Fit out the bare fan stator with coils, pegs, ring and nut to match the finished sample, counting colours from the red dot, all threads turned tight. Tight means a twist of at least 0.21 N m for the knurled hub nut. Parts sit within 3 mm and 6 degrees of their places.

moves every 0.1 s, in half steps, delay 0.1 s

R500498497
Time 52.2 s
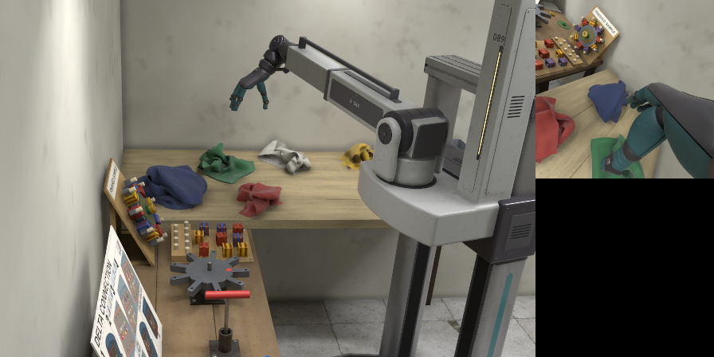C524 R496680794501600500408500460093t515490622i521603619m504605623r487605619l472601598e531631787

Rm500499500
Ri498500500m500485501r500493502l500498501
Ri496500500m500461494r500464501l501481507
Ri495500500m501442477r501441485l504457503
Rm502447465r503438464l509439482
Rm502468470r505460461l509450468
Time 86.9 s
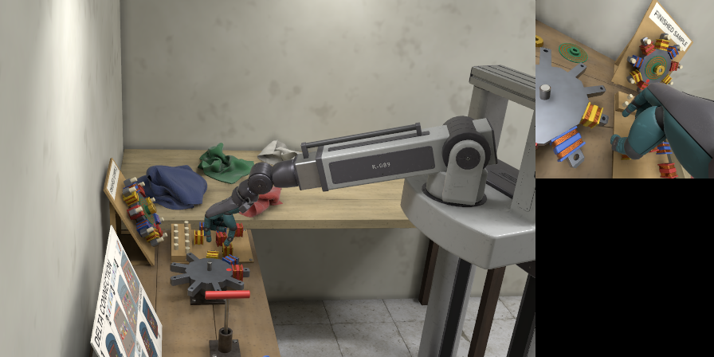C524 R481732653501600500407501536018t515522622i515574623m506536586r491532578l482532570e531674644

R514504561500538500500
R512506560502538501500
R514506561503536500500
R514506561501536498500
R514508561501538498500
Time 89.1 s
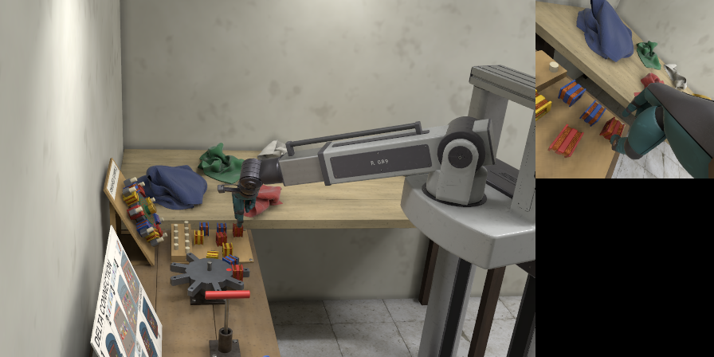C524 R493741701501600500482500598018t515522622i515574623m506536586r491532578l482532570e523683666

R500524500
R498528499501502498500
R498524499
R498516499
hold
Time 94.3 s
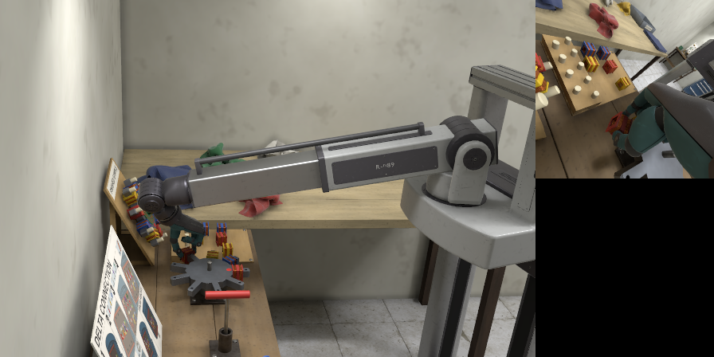C524 R461737639503600498580499561008t515528622i515569623m507533570r492528564l483531556e465681620

R518498476
R513500482498500499500
R509500486
R506498490
hold
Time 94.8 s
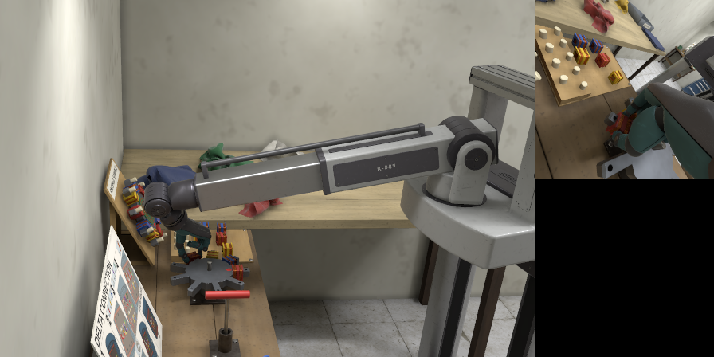C524 R465737634503600498580499561008t515528622i515569623m507533570r492528564l483531556e468681616

hold
hold
R499500502t501505499i501494499r500500499
Rt500499500i500499500r500501500l499500500
Ri500501500r499500500l500500499
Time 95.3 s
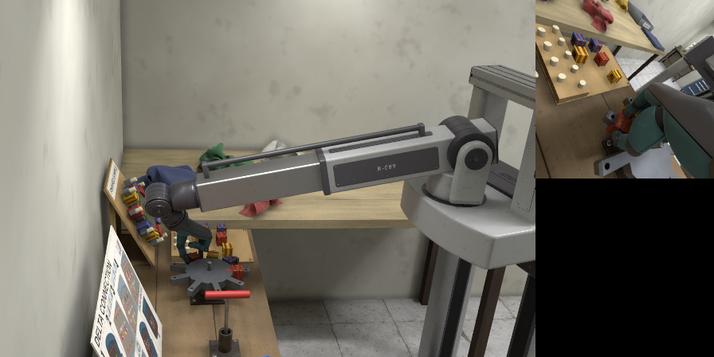C524 R466737634503600498580499561009t516527622i515570623m507533570r492528565l483531556e468681616

Rr500500499l501500500
Rt500499500i500501500r500499500l501500500
Ri500501500
Rt500497500i500504500
Ri500503500
Rt500497500i500502500m500500503r500500503l500499504
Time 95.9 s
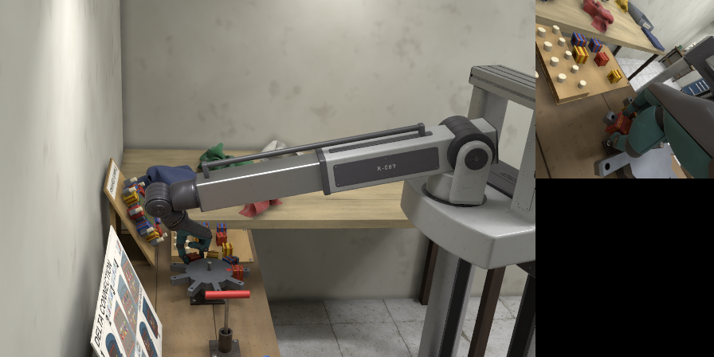C524 R466737634503600498580499561014t515524622i515574623m507533570r492528565l483531556e468681616

R497498500t500498500m500501510r500503507l500500508
R499482502t500498500i500499500m500501507r500502507l500500507
R499468507501496498500m500502510r500501506l500502509
R501466527501486498500m500502505r500500505
R500476550502476501500m500503505r500501503l500501505
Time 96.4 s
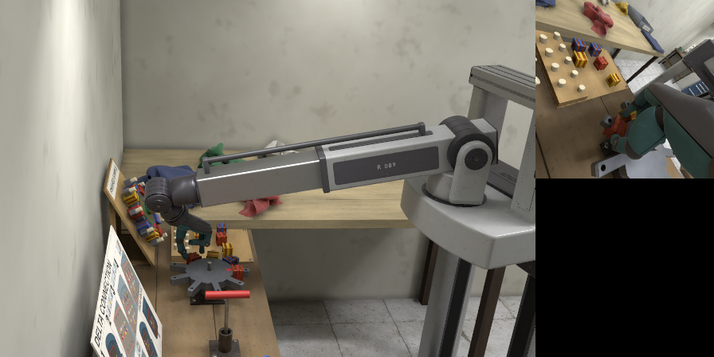C524 R466732636504600498577498564017t515522622i515573623m507534582r492529574l482531566e469676618

R500486568502468501500m500501503r499501502
R502494578502464501500m499501503r499501502l500501502
R501500582502464501500l500501502
R501504582502464501500m500501502r500501501l500501502
R500506581502464501500m500500502
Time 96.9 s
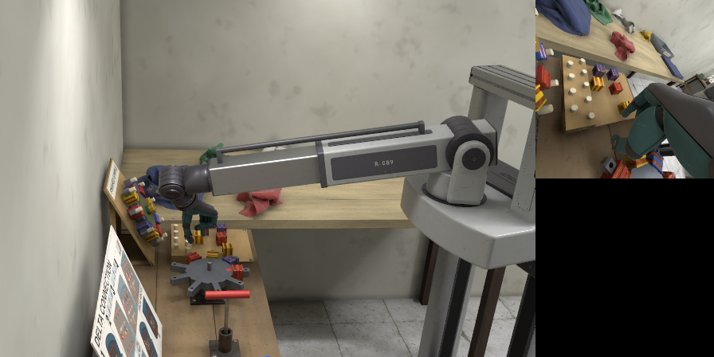C524 R466730656503600499554499584018t515522622i515573623m506536585r491531578l482532569e477675630

R500508581502464501500
R501510579502466501500m500500501l500500501
R501512582500464503500
R501514582500464503500
R501516579502464501500
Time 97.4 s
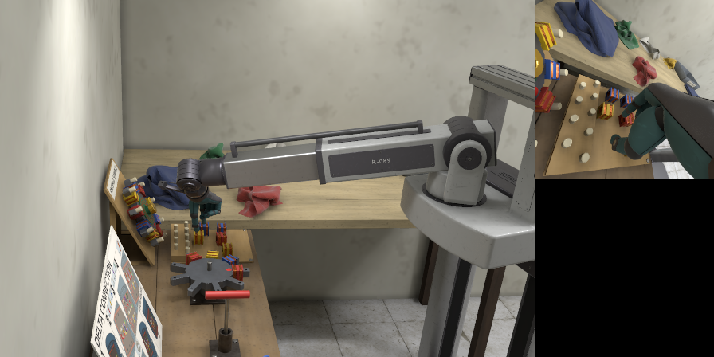C524 R467733677502600500525500597018t515522622i515573623m506536587r491531578l482532570e486677646

R501518579502464501500
R501520579500464503500
R500522571500468503500
R501524558502472501500
R501524540502480501500
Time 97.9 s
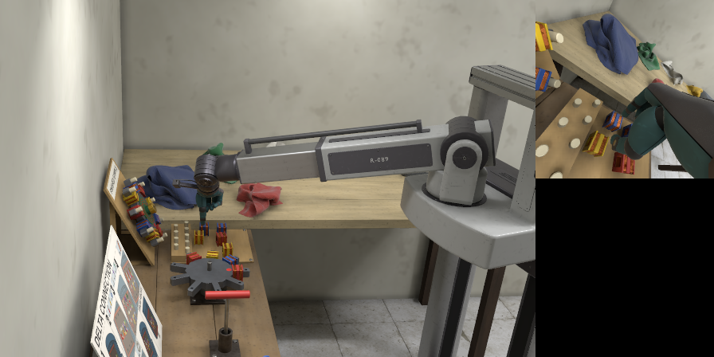C524 R467738696502600500495500600018t515522622i515573623m506536587r491531578l482532570e494681662

R501520524500486503500
R499512510502492501500
hold
R498502499
hold
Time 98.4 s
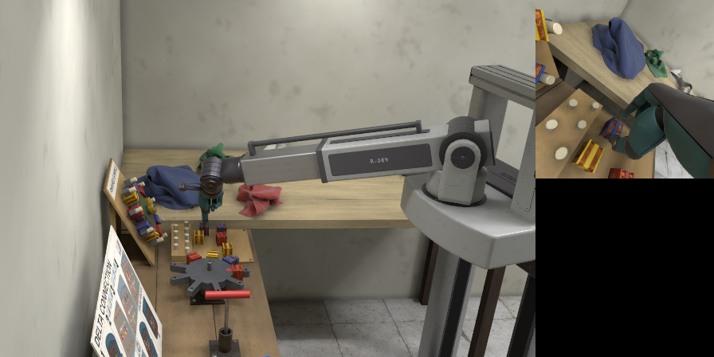C524 R467741699501600501488499599018t515522622i515573623m506536587r491531578l482532570e496683665

hold
hold
R499506502499502502500
R499514502
R499524502
R498528499
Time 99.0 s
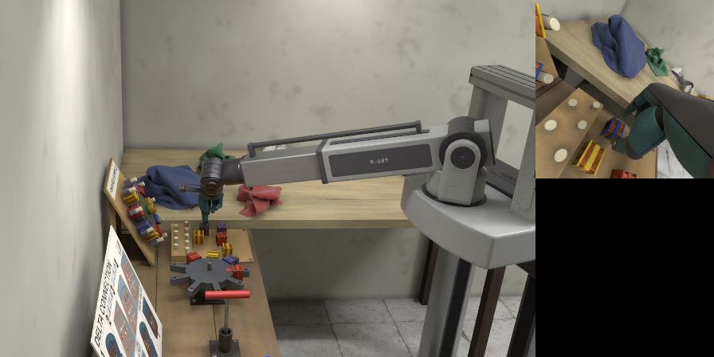C524 R467744700500600500489500599018t515522622i515573623m506536587r491531578l482532570e496686666

R498524499
R498516499
hold
hold
hold
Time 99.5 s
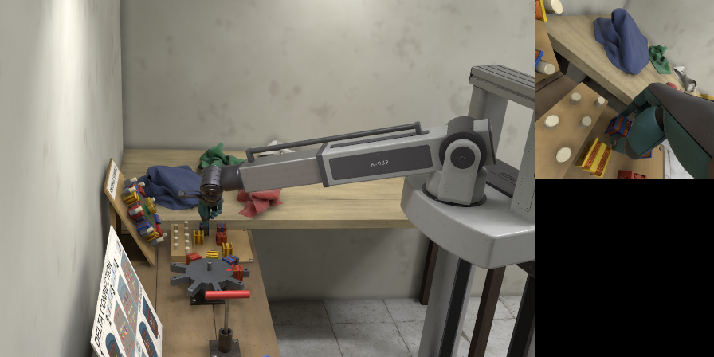C524 R467747700500600500489500599018t515522622i515573623m506536587r491531578l482532570e496689666

Rt500504500i500496500
Rt500505500i500495500
Rt500505500i500494500
Rt500505500i500494499
Rt500501500i500497500
Rt500506498i500493499m500499498r500499498l501500499
Rt501511496i502488498m500498496r500499496l501499496
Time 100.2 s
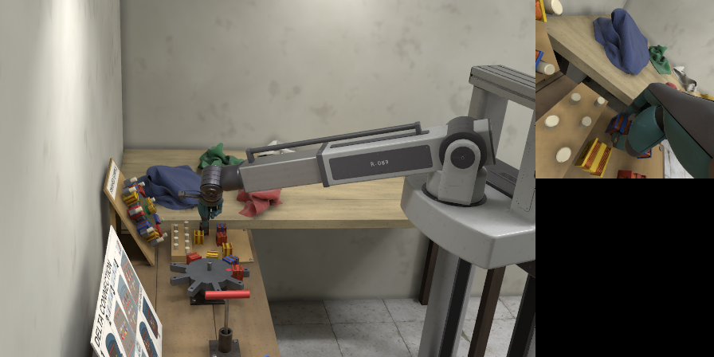C524 R467747700500600500489500599012t515525622i515568623m506536587r491531578l482532570e496689666

Rt501513496i502486497m500498496l502499496
Rm500498496r500499496l502499496
Rm500498496r500499496l502500496
R498492499m500498496r500499496l501500496
R498480499m500499496r500499496l501499496
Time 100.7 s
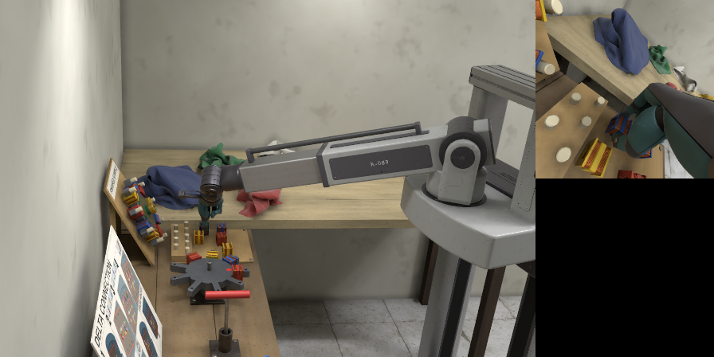C524 R467747700500600500489500599009t515526622i515567623m506533581r492530573l484531563e496689666

R496464492500502500500m500499496r500499496l501499496
R494450479500506500500m500499496r500499496
R485444459500508500500m500499496r500499496l500500498
R476448432500510500500m500499496r500499496
R469460413500512500500
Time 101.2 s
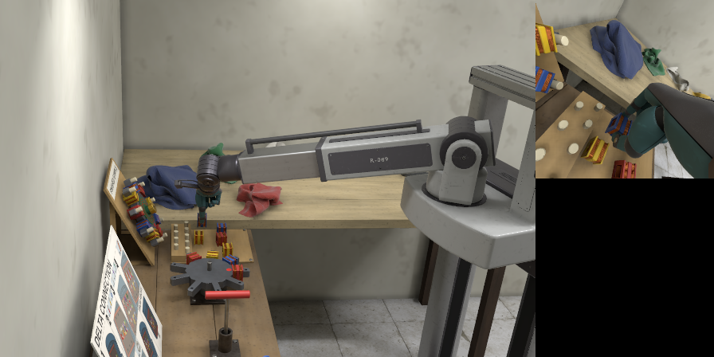C524 R464735691500600500494500600008t515526622i515567623m507532575r492528568l484530559e493678658

R467472406500512497500m500500497r500500496l500501499
R466482403498510499500
R466490401500510500500
R466496401500512500500m500500497r500501497
R466498401498512499500
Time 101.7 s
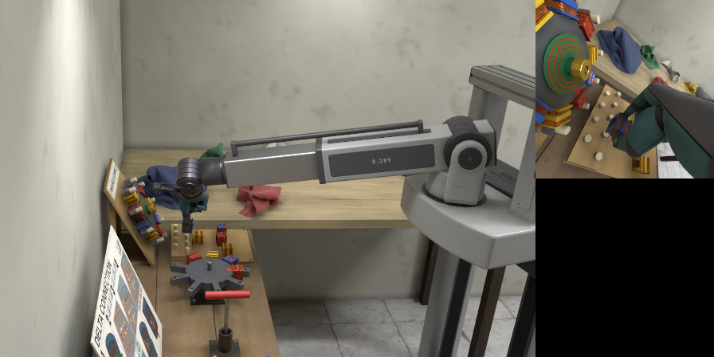C524 R455730666500600501505499600009t515526622i515567623m507532572r492528565l483531557e482675636

R469502400498512499500
R469506400500512500500
R469508400500510500500
R472510400498510499500
R477514407497510500500
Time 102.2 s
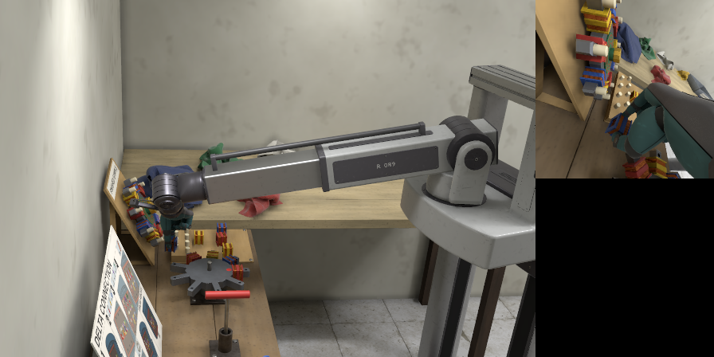C524 R447732640501600501515499599008t515526622i515567623m507532570r492529564l483531557e470676614

R483518421499510502500
R495518441500508500500
R505518463
R510514482498502499500
hold
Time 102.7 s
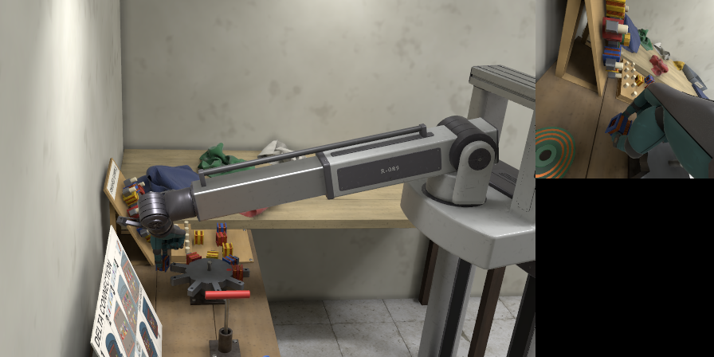C524 R446737626501600501521499598008t515526622i515567623m507532570r492529564l483531557e468681602

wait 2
R500500500
R503500500499500502500
R510500498
R518500497
R525500495
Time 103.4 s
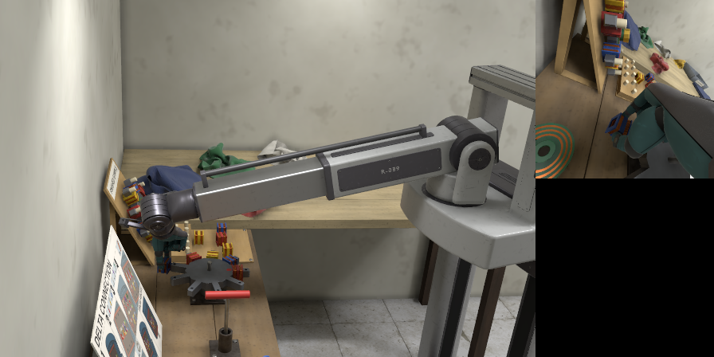C524 R448737626500600500521500598008t515526622i515567623m507532570r492529564l483531557e470681602

R531498495
R535498493
R535500493
R529498493
R522498495
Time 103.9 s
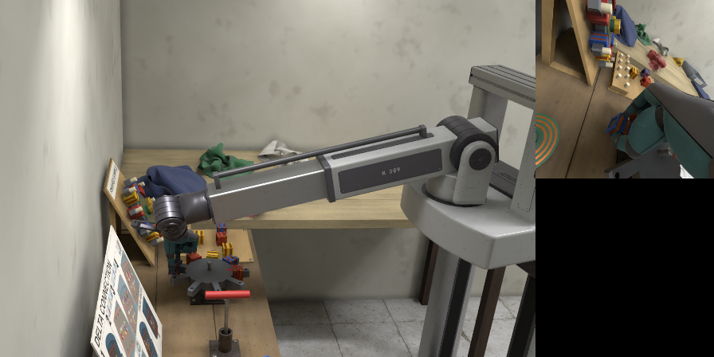C524 R456737624500600500521500598009t515526622i515567623m507532570r492529564l483531557e478680600

R515500497
R510500498
hold
hold
hold
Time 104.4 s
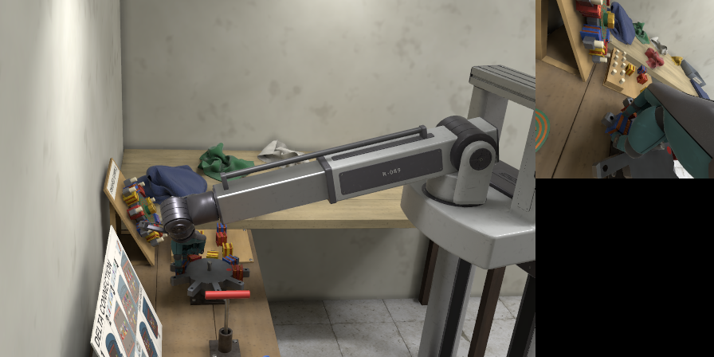C524 R459737623500600500521500598009t515526622i515567623m507532570r492529564l483531557e481680600

Rt500507498i500494499r500500499l501500500
R499498502t501500500i500501500r499500500l500500499
Rt500499500r499500500l500500501
Rt500499500r500500499l500500501
Rt500499500i500501500r501500500l500500501
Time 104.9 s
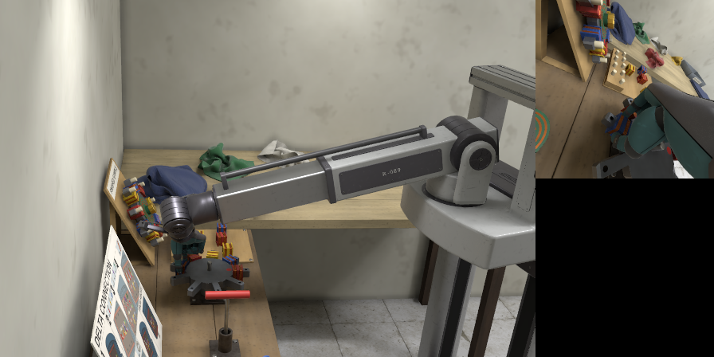C524 R459737624500600500521500598011t516524622i515568623m507532570r492529564l483531556e481680600

Rt500499500
R497498500t500498500i500502500
R499480502500498500500
R504464508500496500500t500498500i500502500m500500503r499500503l500500502
R520460532500492500500i500502500m500502510l500500508
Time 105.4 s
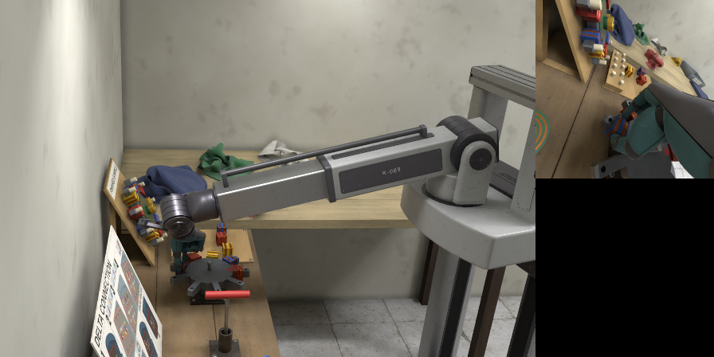C524 R459733624500600500520500598014t515522622i515571623m507532570r493529565l483531557e481677600

R538470561501486498500i500502500m500501508r499501509l500499508
R549482581501482498500i500502500m500501508l500501507
R554492591500480500500m500502507
R555502593500480500500m500503507r500501503l500501502
R556510595500480500500r500501503l500501502
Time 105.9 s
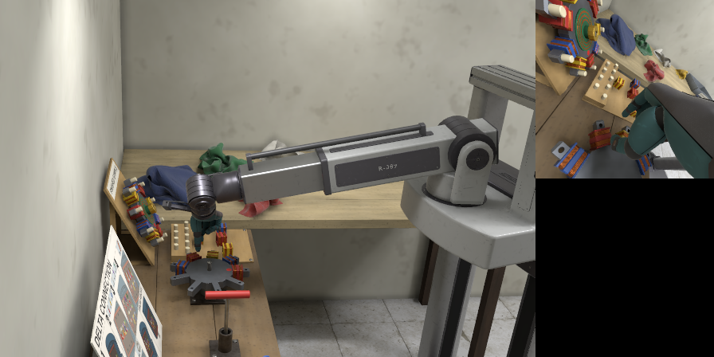C524 R472729644500600500504500600017t515521622i515573623m507534583r492530574l482531566e498672618

R555518593503478500500m499501503l500501502
R553526589503480500500m499501502r499501503l500501504
R545534577503482500500l500501504
R536540562500484500500
R523540541500488500500
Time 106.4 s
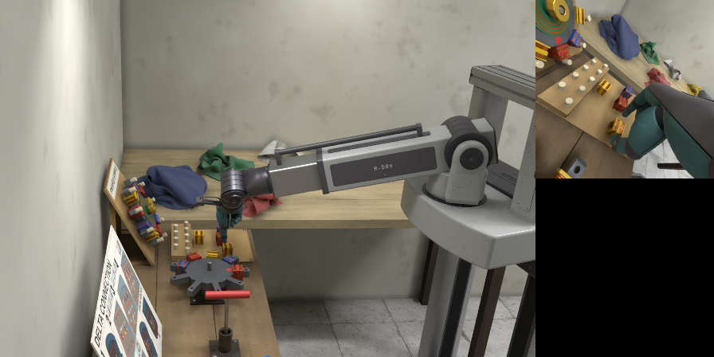C524 R485736666501600500486500599018t515521622i515573623m506536586r491531579l482532570e516678636

R512534520502492501500
R503522505503496500500
hold
hold
hold
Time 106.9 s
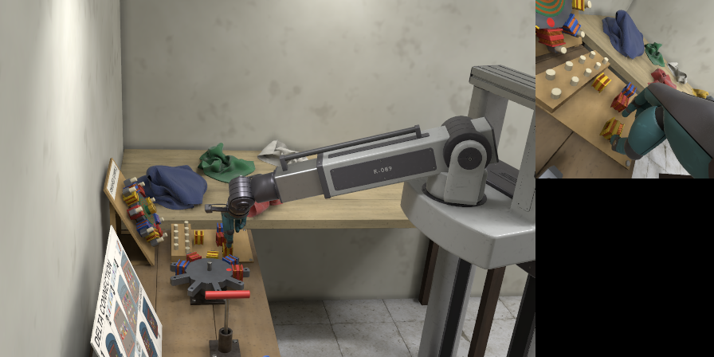C524 R487741668501600501483499598018t515521622i515573623m506536586r491531579l482533570e518682639

R499506502500498500500
R500514503
R502524501500498500500
R500528500
R498524499
R498516499
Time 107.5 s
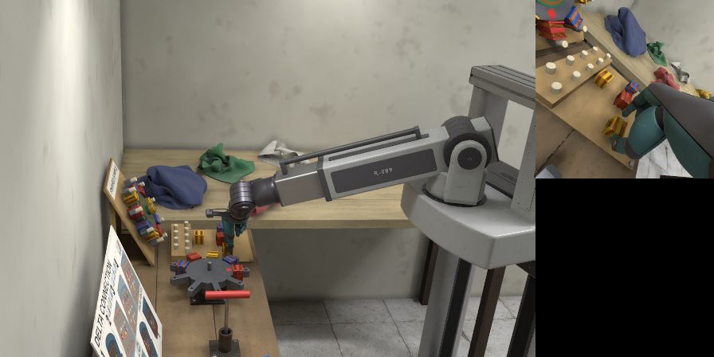C524 R487746669501600501481499598018t515521622i515573623m506536586r491531579l482533570e518687639

R498508499
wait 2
Rt500502500
Rt500505500i500497500
hold
Rt500505500
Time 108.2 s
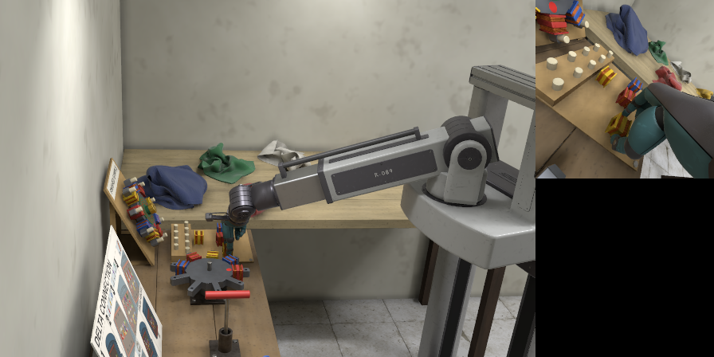C524 R487747669501600501481499598015t515524622i516572623m506536586r491531579l482533570e518688639

Rt500504500i500498500
Rt499504500i499497500
Rt499500500i500501500
Rt500504498i500496499m500500499r500500498l501500500
Rt501509497i501491499m501498496r501499496l501499497
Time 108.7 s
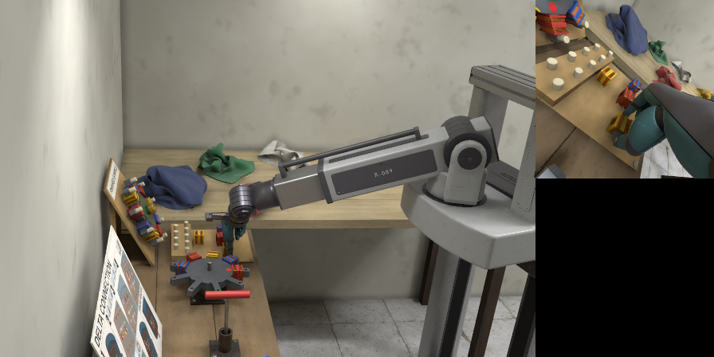C524 R487747669501600501481499598012t515527622i515571623m506536586r491531579l482533570e518688639

Rt501512496i501489498l502499496
Rm500498496r500499496
Rt501512497i501489498m500498496r500499496l502499496
R498498499m500498496r500499496l501499496
R498486499m500499496r500499496l501499496
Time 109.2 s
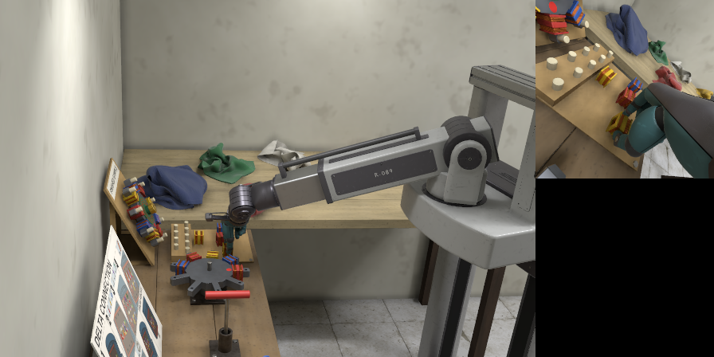C524 R487747669501600501481499598008t515529621i515570623m507533580r492530573l484531564e518688639

R498472499t501511497i502488498m500499496r500499496l501499496
R494452492500498500500m500499496r500499496l501500497
R486436483500494500500m500499496r500499496l500500497
R471430463500492500500m500499496r500499496
R457432443500490500500
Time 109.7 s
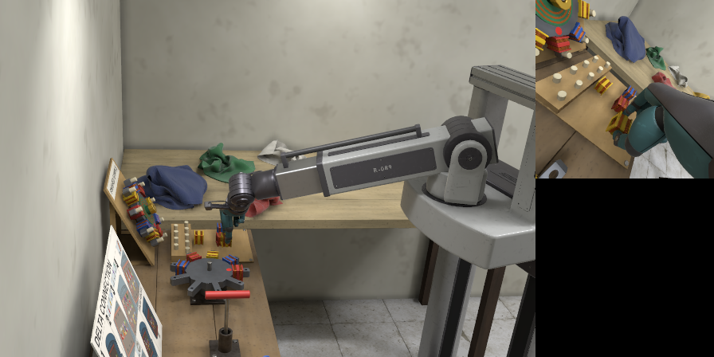C524 R484734665501600501478499598007t515529622i515570623m507532575r492528568l484530559e517677636

R446442428500490500500m500500497r500500496l500501498
R441456421500492500500
R438468416500492500500
R436474415500490500500m500500498r500500497
R438482416497490500500
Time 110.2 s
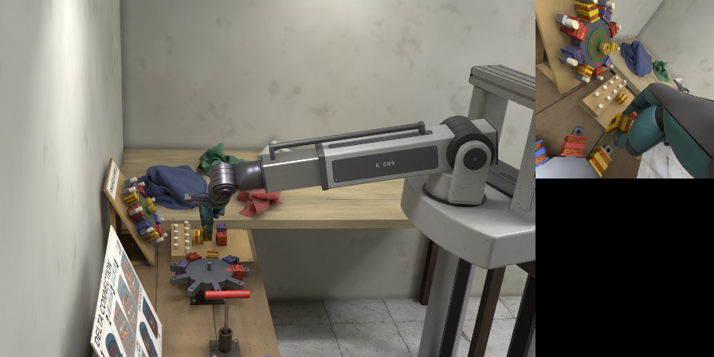C524 R469723644501600501470499595007t515529622i515570623m507532572r492528565l483531556e505668620

R437488413497490500500
R439494412500490500500
R440500410500490500500
R440506410499490502500
R444514411499490502500
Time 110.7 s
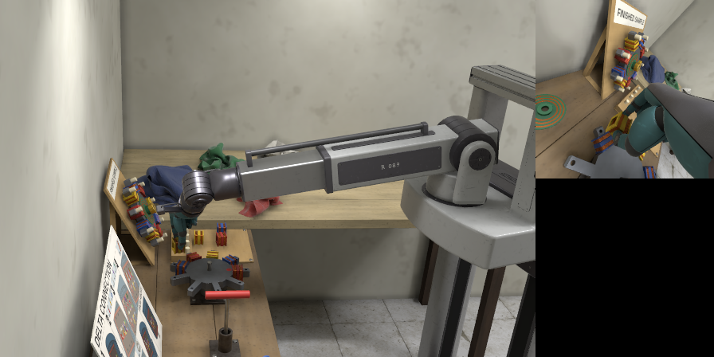C524 R453722621501600501462499592007t515529622i515570623m507532570r492528564l483531556e490667601

R451526412499490502500
R463538417500492500500
R487550442500492500500
R509558471499492502500
R521546494
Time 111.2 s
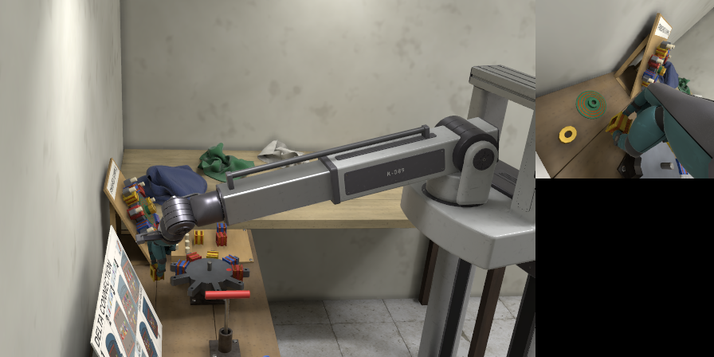C524 R446733604500600501455499589007t515529622i515570623m507532570r492528564l483531556e485677587

R522530505498498499500
hold
R505504504
hold
R499500502
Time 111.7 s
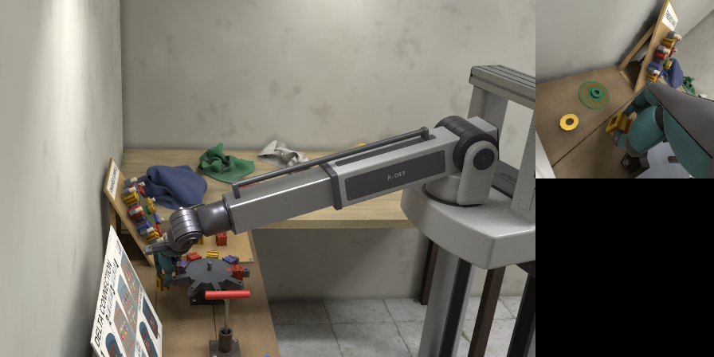C524 R449737605501600501454500589007t515529622i515570623m507532570r492528564l483531556e488680588

hold
hold
R503500500500496500500
R506500500
R510500503502496501500
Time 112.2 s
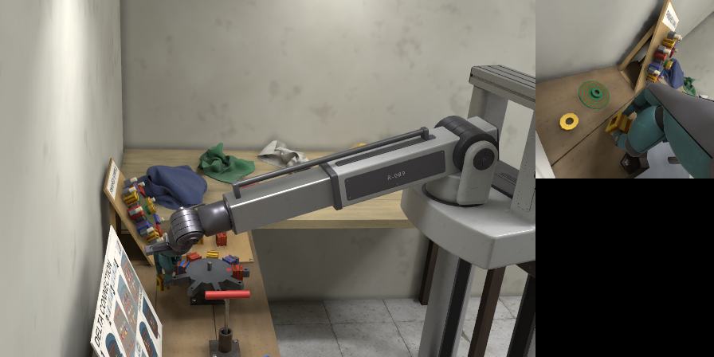C524 R450737605501600501452500588007t515529622i515570623m507532570r492528564l483531556e489680588

R515500507
R521500512
R528498516
R530498517
R530500517
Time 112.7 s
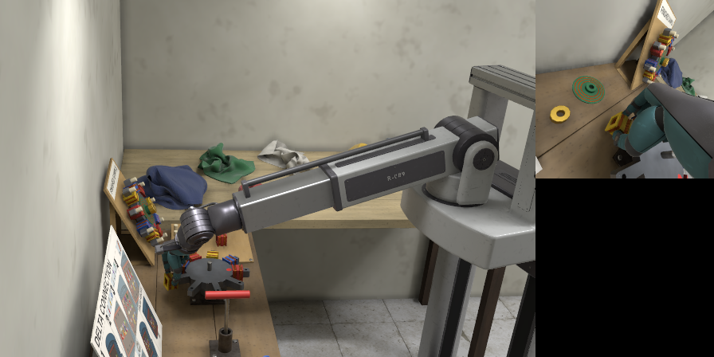C524 R456737608500600501451499587007t515528622i515570623m507532570r492528564l483531556e496680591

R525498516
R521498512
R514500509
R509500505
hold
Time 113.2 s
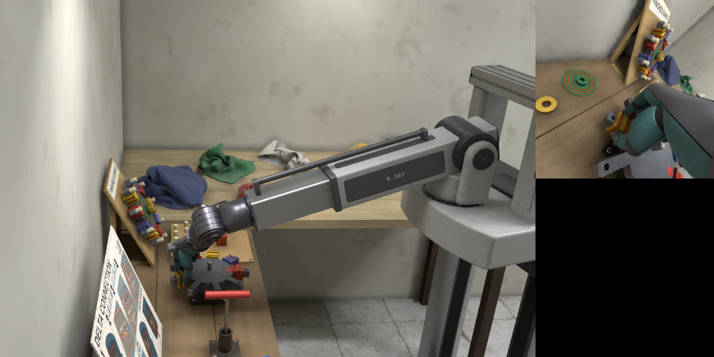C524 R461737610500600501452499587007t515528622i515569623m507532570r492528564l483531556e501680593

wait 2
Rt501505498i501494499r500500499
R497500500t501500500i500501500r499500500
Rt500499500r499500500
Ri500501500r500500499
R498498499t500499500i500501500r500500499
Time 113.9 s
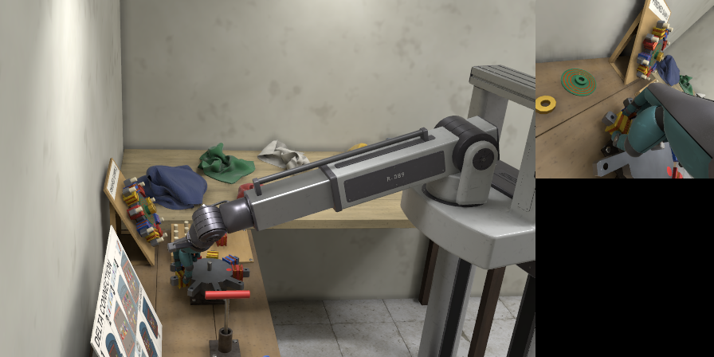C524 R461737611500600501452499587010t516527622i516571623m507532570r492528565l483531556e500680593

Ri500501500
R500496500t500499500i500501500
R500482503i500501500
R501466511498502499500t500498500m500500502r500500501l500500502
R509464539498504499500t500496500i500501500m500502508r500500503l500500506
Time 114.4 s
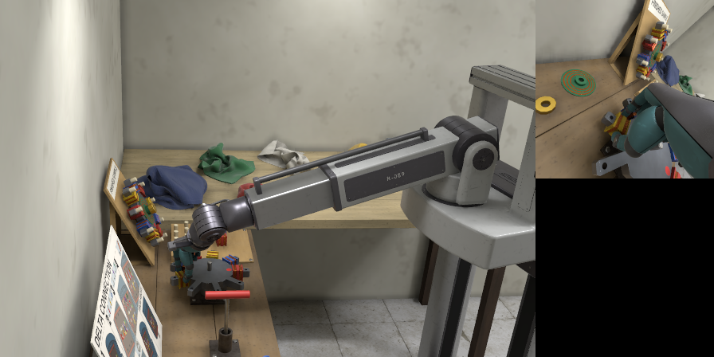C524 R461734611500600501452499587012t516526622i516573623m507532570r492528565l483531556e501676594

R519472571500506500500m500502509l500500504
R523482593500508500500t499497500m500501505r500502508l500500506
R526490603500510500500m499502508r500501506l500499506
R527496607500510500500i499500500m499502507l500501508
R527500607500510500500m499502507r499502505l499502507
